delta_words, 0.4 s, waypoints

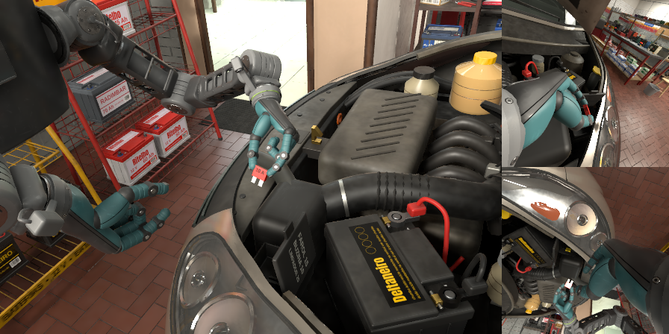R -161 351 424, 72 13 68, -17 98 -1, 17, tips 15 25 124, 16 69 125, 7 43 74, -10 40 66. L -25 441 618, -47 62 -63, -83 -7 55, 11, tips 15 -32 124, 16 -70 125, 6 -45 63, -10 -42 56. Camera 1367, -6 58 81, 100 10 0

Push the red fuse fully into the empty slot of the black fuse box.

R left 5 up 3 near 11 tipnear 2 cw 1 tipleft 1 open 1t500500500i500501500m500500499r500500500 L right 8 down 38 near 20 tipaway 16 ccw 5 tipright 19 close 11t502482494i502517496r500500500
